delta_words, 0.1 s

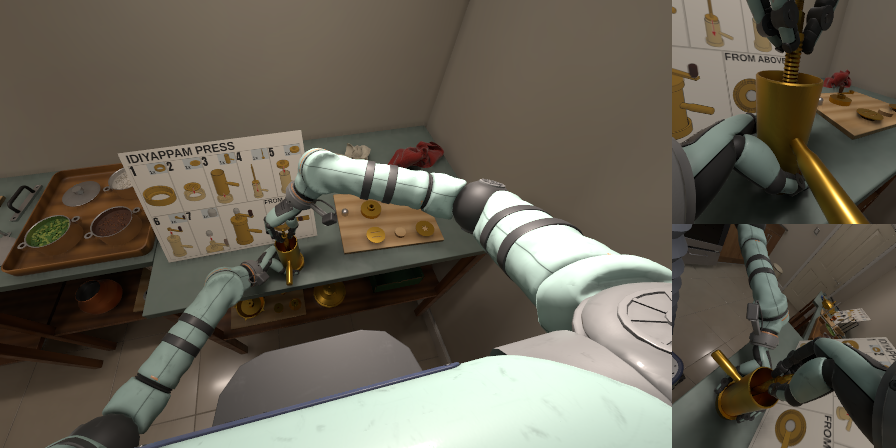R -117 517 317, 0 100 0, -97 0 -23, 5, tips 13 30 104, 20 48 105, 5 47 106. L -108 646 314, 77 63 8, 10 1 -99, 53, tips 13 -8 104, 21 -70 105, 6 -78 105. Base. Head -13 54. Camera 662, 1 83 56, 100 -1 0

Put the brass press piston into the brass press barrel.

R down 3 tipaway 0 close 5t501509497i500496498m500496498 L right 1 down 4 tipleft 1 close 15t499473495i498506500m499516498 B500500500
